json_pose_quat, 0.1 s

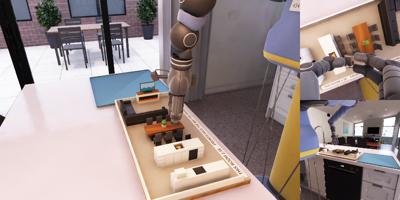R 744 110 145, 3 -12 -99, -41 -91 9, 17, tips 0 -22 159, 15 18 160, -15 18 160. Base. Camera 991 678 515, -25 -86 -45, -96 29 -3
{"arm": {"position": [0.744, 0.110, 0.145], "rotation": [0.053, 0.976, -0.210, 0.028], "gripper": 0.017, "thumb": [0.000, -0.022, 0.159], "index": [0.015, 0.018, 0.160], "middle": [-0.015, 0.018, 0.160]}, "base": [0.000, 0.000, 0.000]}

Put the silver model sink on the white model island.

{"arm": {"position": [0.750, 0.142, 0.130], "rotation": [0.051, 0.990, -0.128, 0.037], "gripper": 0.003, "thumb": [0.000, -0.019, 0.158], "index": [0.015, 0.014, 0.158], "middle": [-0.015, 0.015, 0.159]}}
